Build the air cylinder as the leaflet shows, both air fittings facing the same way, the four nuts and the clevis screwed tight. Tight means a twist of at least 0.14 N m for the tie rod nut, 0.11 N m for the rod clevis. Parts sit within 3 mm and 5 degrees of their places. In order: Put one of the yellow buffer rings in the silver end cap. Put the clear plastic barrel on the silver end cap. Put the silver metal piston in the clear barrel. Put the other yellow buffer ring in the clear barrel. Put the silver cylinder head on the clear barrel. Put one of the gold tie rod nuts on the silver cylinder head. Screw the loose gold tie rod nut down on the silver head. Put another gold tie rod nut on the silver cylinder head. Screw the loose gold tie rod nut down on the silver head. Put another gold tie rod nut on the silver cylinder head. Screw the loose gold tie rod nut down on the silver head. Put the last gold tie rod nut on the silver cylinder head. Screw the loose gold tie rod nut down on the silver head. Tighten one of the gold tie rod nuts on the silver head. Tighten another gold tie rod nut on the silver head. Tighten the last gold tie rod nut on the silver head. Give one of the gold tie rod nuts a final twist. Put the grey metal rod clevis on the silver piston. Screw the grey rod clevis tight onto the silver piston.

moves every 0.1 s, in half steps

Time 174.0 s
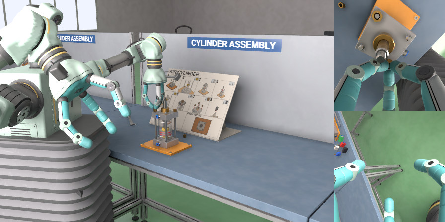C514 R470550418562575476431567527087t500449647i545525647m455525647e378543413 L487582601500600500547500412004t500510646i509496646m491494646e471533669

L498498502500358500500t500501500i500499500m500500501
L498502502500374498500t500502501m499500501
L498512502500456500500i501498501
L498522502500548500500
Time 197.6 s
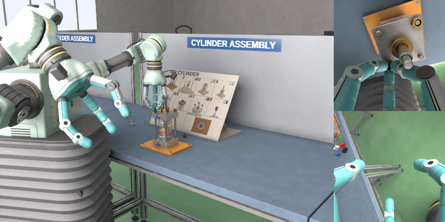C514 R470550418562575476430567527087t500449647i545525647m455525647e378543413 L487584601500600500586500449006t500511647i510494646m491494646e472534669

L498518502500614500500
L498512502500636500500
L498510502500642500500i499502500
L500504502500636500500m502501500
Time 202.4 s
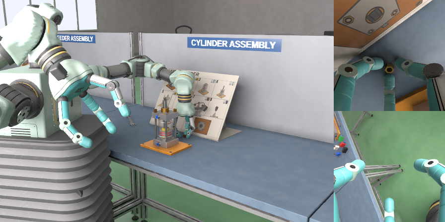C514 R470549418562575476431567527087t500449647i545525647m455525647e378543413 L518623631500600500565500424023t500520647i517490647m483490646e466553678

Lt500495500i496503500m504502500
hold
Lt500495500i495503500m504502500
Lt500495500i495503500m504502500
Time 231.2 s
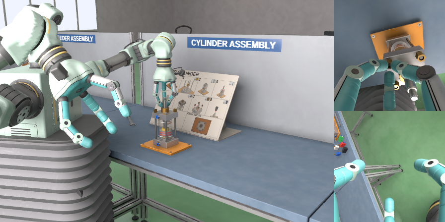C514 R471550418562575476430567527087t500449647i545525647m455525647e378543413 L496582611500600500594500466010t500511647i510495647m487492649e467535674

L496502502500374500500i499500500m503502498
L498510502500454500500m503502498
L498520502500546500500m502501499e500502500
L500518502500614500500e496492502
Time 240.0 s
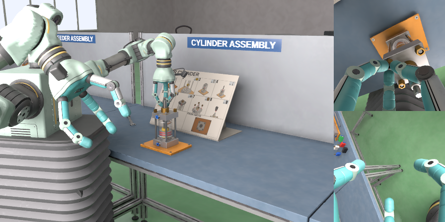C514 R470550418562575476431567527087t500449647i545525647m455525647e378543413 L496582611500600500584500447004t500510646i509495646m491494646e466534674

L498498500500406500500t500501500i500499500m500501500
hold
L498498502
L498498502500498498500
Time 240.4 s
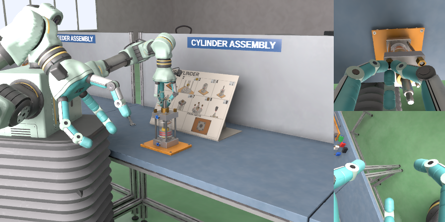C514 R471550418562575476430567527087t500449647i545525647m455525647e378543413 L496583611499600500597501475005t500511647i509495646m491495646e467535674

Li501500500
hold
L498498502500492500500
L498498502500452500500
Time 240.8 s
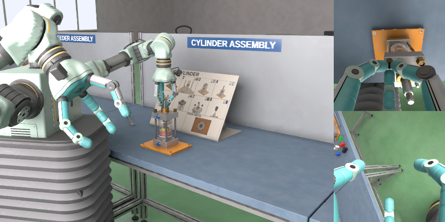C514 R470550418562575476430567527087t500449647i545525647m455525647e378543413 L496583611500600500598500478006t500511647i510495646m491495646e467535674

L498500502500422500500
L498510502500470500500
L498520502500550500500
L498518502500614500500
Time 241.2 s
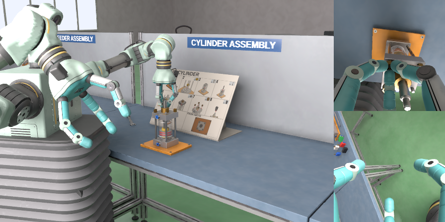C514 R470550418562575476431567527087t500449647i545525647m455525647e378543413 L496584611501600500599500483006t500511647i510494646m491495646e467537674

L498512502500636500500m500499500
L498512502500642502500
L498510502500636502500e496486498
L498504502500596502500
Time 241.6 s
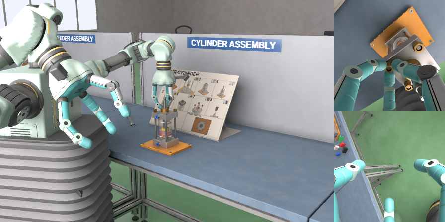C514 R471550418562575476430567527087t500449647i545525647m455525647e378543413 L496586611500600500554500416010t500513647i512493647m489493647e466535674

L498492502500542500500i497502500
L498482502500468500500t500497499i497502499m502501500
L498478502500408500500i496503499
L498482502500372500500t500496499i496503498m503502499
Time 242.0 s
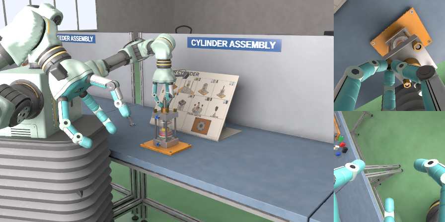C514 R470550418562575476431567527087t500449647i545525647m455525647e378543413 L496583611500600500572500430006t500511647i509495647m490494647e466534674

L498492502500360500500t500498499i498502499
L498498502500360498500t500501500i501500500m500500499
L498502500500374500500i501499500
L498510500500454500500i501499500m499500500
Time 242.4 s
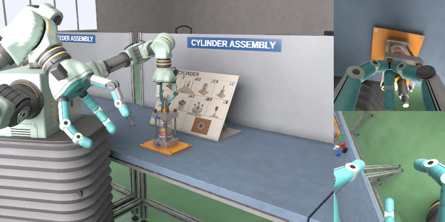C514 R470550418562575476430567527087t500449647i545525647m455525647e378543413 L496583611500600500600500503005t500511646i509495646m491495646e467536674

L498520502500546500500
L498518502500614500500
L498512502500638500500
L498510502500644500500e496484498
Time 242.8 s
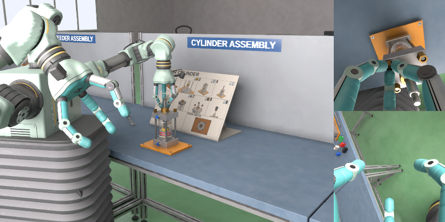C514 R470550418562575476431567527087t500449647i545525647m455525647e378543413 L496584611500600500583500444008t500512647i510494646m490495646e467536674

L498510502500636502500
L498504502500596500500t500498500m501500500
L498492502500542500500m502500500
L498482502500468500500i498503499
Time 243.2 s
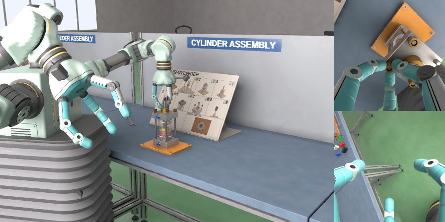C514 R471550418562575476430567527087t500449647i545525647m455525647e378543413 L496585611500600500546500411011t500513648i512493647m488494648e466534674

L498478502500408500500t500497499i497503499m504500499
L498482502500372500500t500496498i497503499
L498492502500362500500t500498499m502501499
L498498502500358500500t500501500i500499500m500501500
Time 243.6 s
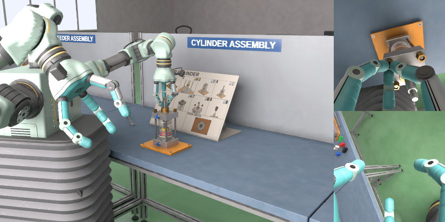C514 R470550418562575476431567527087t500449647i545525647m455525647e378543413 L496583611500600500594500466004t500510646i509496646m491494647e466535674

L498502500500374500500
L498510500500454498500m499500500
L498520502500548500500
L498518502500614500500
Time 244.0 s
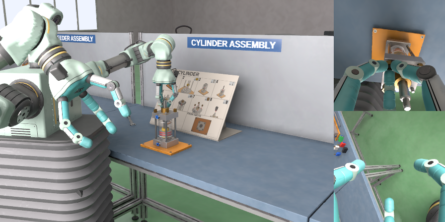C514 R470550418562575476430567527087t500449647i545525647m455525647e378543413 L496584611500600500600500492006t500512647i509494646m490495646e467537674

L498512502500636500500e496486498
L498510502500642500500
L498508502500636500500t500498500i500502500
L498498502500596500500t500497499i498503499
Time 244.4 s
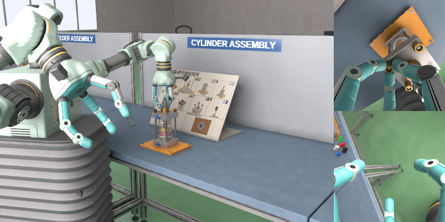C514 R471550418562575476430567527087t500449647i545525647m455525647e378543413 L496586611500600500554500416010t500513648i511493647m489494647e466534674

L498490502500540500500m502501499
L498482502500466500500m503501499
L498478502500408500500t500496498i497504498
L498482502500374500500
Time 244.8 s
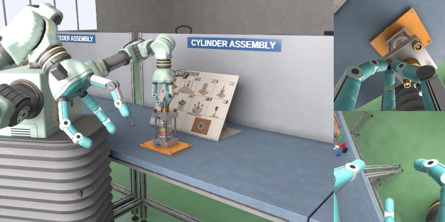C514 R470550418562575476430567527087t500449647i545525647m455525647e378543413 L496583611500600500572500430006t500510646i510495646m490494647e466534674

L498492500500362500500i498501499
L498498500500358500500t500501500i500499500m499500500
L498502502500374500500m499500500
L498510502500454500500
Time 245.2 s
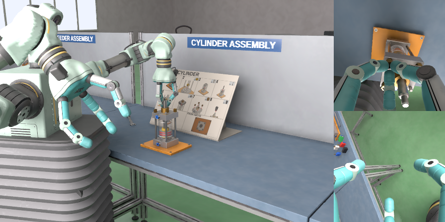C514 R470550418562575476430567527087t500449647i545525647m455525647e378543413 L496583611500600500600500503005t500511646i509495646m490495646e467536674

L498520502500546500500
L498516502500612500500e496492502
L498512502500638500500t500500501e494486502
L498510502500644500500i500500501
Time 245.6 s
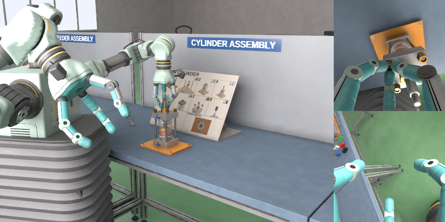C514 R470550418562575476431567527087t500449647i545525647m455525647e378543413 L496584611501600500583499444007t500511646i510494646m489494646e466535674

L498508502500636502500
L498504502500596502500m501500500
L498496502500542500500m502500500
L498484502500468500500t500497499i498502499
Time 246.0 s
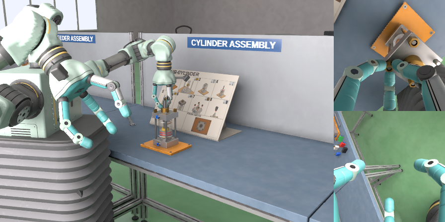C514 R471550418562575476430566527087t500449647i545525647m455525647e378543413 L496585611500600500545500411011t500513648i511492648m488494647e466534674

L498480502500408500500i498503499
L498482502500372500500i497503498m504501499
L498492500500370498500t500498499m502501499
L498498502500408498500t500500499i499500500m500501500
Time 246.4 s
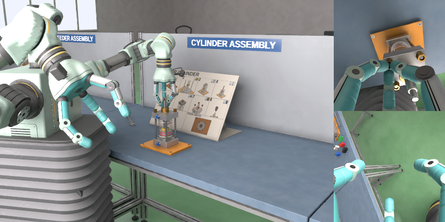C514 R470550418562575476431567527087t500449647i545525647m455525647e378543413 L496583611500600500593500463004t500510647i509495646m492494647e466535674

L498500502500452500500t500501500i500499500m499500500
L498498502
hold
Li501500500
L498498500500494500500
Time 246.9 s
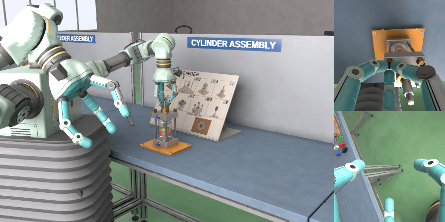C514 R470550418562575476430567527087t500449647i545525647m455525647e378543413 L496583611500600500597500475006t500511647i509494646m491494647e467535674

L498498502500454500500
L498500502500422500500
L498510502500470500500
L498520502500550500500e500500500
